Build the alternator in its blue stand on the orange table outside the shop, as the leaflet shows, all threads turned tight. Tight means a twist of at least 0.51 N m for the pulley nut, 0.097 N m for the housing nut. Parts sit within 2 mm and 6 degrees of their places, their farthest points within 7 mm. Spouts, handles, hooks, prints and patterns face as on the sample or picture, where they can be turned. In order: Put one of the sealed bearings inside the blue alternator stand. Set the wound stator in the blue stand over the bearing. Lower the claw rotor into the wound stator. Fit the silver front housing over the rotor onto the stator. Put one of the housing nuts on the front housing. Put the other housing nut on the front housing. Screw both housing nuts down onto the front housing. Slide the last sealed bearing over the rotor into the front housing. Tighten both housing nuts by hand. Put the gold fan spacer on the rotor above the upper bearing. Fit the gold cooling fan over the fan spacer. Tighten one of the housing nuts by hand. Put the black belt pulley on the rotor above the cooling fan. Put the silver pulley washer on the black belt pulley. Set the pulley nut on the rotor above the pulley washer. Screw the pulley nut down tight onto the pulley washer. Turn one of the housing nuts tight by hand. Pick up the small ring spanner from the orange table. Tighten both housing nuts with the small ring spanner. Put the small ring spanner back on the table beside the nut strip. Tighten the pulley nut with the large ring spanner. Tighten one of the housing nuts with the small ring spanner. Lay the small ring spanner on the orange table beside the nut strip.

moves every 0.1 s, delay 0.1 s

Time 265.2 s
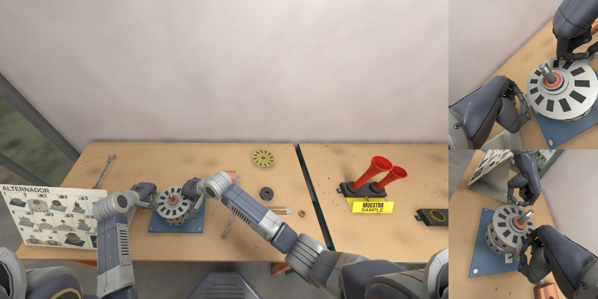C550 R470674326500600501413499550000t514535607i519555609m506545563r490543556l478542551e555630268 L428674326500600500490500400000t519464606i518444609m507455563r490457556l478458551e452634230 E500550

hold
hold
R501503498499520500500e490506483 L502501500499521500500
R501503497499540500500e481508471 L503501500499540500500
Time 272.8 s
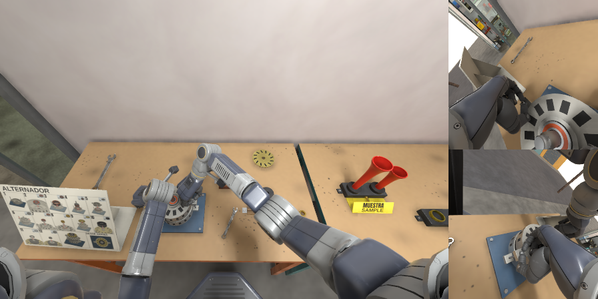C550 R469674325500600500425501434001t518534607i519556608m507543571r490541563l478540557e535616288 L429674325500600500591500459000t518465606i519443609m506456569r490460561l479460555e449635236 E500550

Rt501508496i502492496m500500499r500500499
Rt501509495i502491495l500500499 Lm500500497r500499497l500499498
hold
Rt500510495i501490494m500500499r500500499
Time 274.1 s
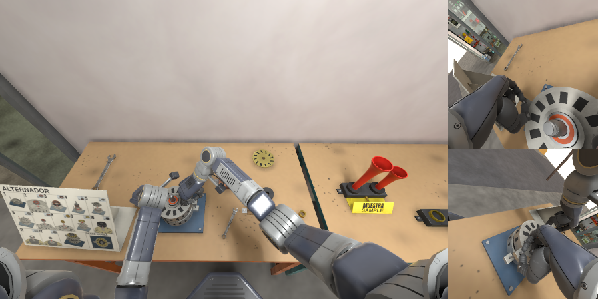C550 R469674326501600501410501456000t516534607i519555608m507544567r490542560l478541554e540621282 L428674325500600500578500437000t519464607i519444609m506455563r490458556l478458551e449634230 E500550

hold
Rt504517490i503485490m500500499r500501499
hold
R502500499500505500500t505518489i504484489l501500499 L503500500500505500500
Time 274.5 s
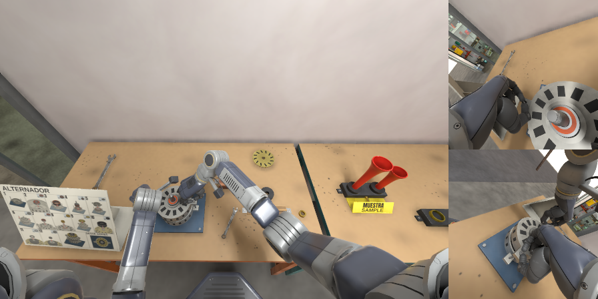C550 R469674326500600500407500464000t516535607i519555608m507544566r490542559l478541554e541623280 L428674325500600500572500431000t520464607i519444609m506455563r490458556l478458551e449634229 E500550

R502500500500521500500 L503501500500521500500
R502501500500533500500t505519488i504483488m500500499r500500499 L503501501500534500500
R503500499500524501500 L503501500500525500500
R502500499500509501500t505520487i504482487l500501499 L503501500500510500500
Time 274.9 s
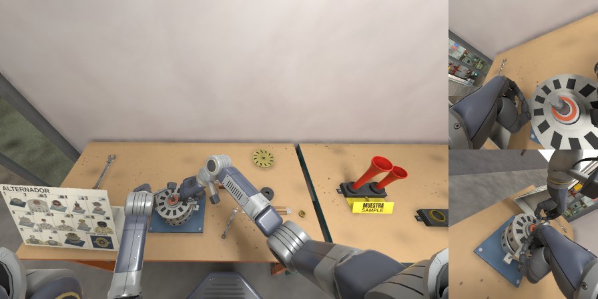C550 R469674326501600500401501490000t516535607i519555608m507544565r490542558l479541553e544627274 L428674326500600500551500414000t520465607i518444609m506455563r490458556l478458551e450633226 E500550

R502501499500502500500
Rt506521486i505481486m500500499r500501499
hold
R502501498500504500500t506522485i505480485 L503501500500504500500
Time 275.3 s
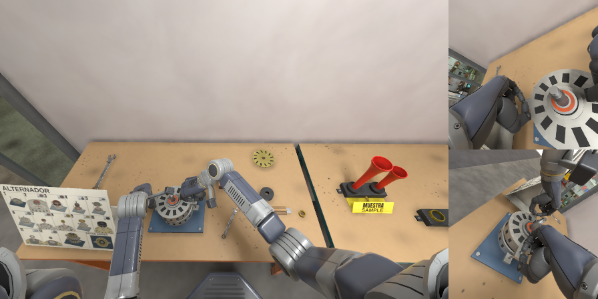C550 R469674326500600500400500498000t516535607i519555608m507544565r490542558l478541552e545628271 L428674326500600500544500410000t520465607i519444609m506455563r490458556l478458551e450633225 E500550

R503501498500519500500 L504502500500519500500
R503502498500532500500t506523484i505479484m500501499r500500499l500500499 L504503500500532500500
R503501498500526500500 L504502500500527500500t499478484i505522482r500499500
hold
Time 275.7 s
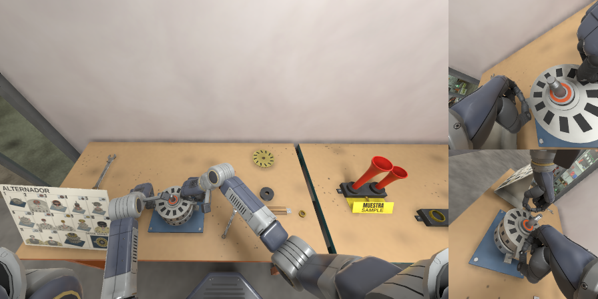C550 R470674326500600501403500523000t516535607i519555608m507545564r490543557l478542552e546631266 L428674326500600500521500402000t520465607i518444609m506455563r490458556l478458551e451633226 E500550

hold
hold
L503502499
R502502497500508500500 L503503499499509500500
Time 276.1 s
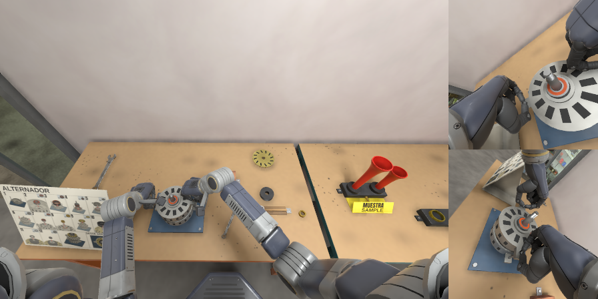C550 R470674326500600501405500532000t516535607i519556609m507545563r490543556l478542551e547631264 L428674326500600500511500401000t519465607i519444609m506455563r490457556l478458551e451633227 E500550

R502503497500525500500 L503503499499525500500
R502503497500532500500 L503504500500533500500
R502503497500521500500 L503503499500522500500
L503503499
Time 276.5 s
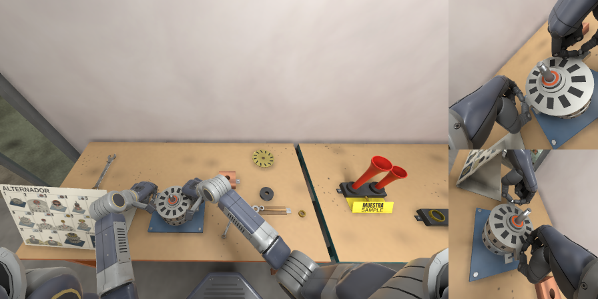C550 R470674327500600501420499560000t515535607i519556609m507545563r490543556l478542551e547633259 L428674327500600501479500402001t521465607i518444609m506455563r490457556l478458551e451634232 E500550

hold
hold
R501503497499519500500e495502491 L504504499499520500500
R502504496499535500500e490502485 L504504499499536500500
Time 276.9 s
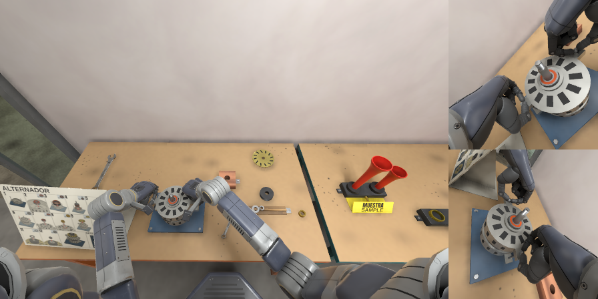C550 R470674327500600501424499565000t515535607i519556609m507545563r490543556l478542551e547633258 L428674327499600500474500403001t520465607i518444609m506455563r490457556l478458551e451634233 E500550

R501504496500528500500e492501489 L503504499500529499500
Re496500496
Rt509523483
hold
